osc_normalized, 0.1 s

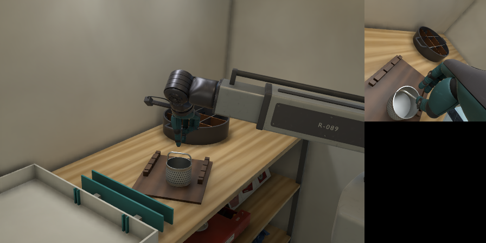R 605 212 153, 0 0 -100, 53 -85 0, 15, tips 15 32 122, 24 62 122, 6 63 123, -8 31 78, -18 32 70. Base. Camera -97 944 614, 64 -67 -37, -71 -70 4

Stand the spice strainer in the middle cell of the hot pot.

[0.000, 0.000, -0.057, 0.000, 0.000, 0.000, 0.68, 0.000, 0.000, 0.000, 0.000, 0.000, 0.000, 0.000, 0.000, 0.000, 0.000, 0.000, 0.000, 0.000, 0.000, 0.000, 0.000, 0.000, 0.000]
